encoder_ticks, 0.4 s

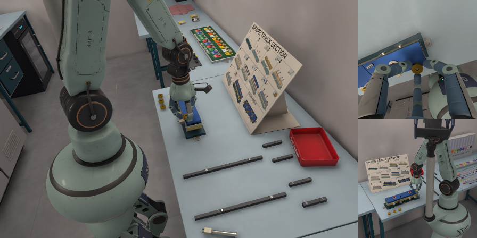R joints -21 11 141 -5 23 168, 278 109 91, 0 0 -100, -79 -61 0, 30, tips 0 -23 146, 20 12 147, -20 12 147. Torso joints 308. Base. Camera 179 -620 677, 7 77 -63, 97 -20 -13
1810,2174,3650,1990,2312,3956,30,0,-23,146,20,12,147,-20,12,147,308,0,0,2048

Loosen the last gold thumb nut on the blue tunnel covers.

1810,2174,3650,1989,2312,3935,8,0,-17,147,13,8,147,-15,9,147,308,0,0,2048
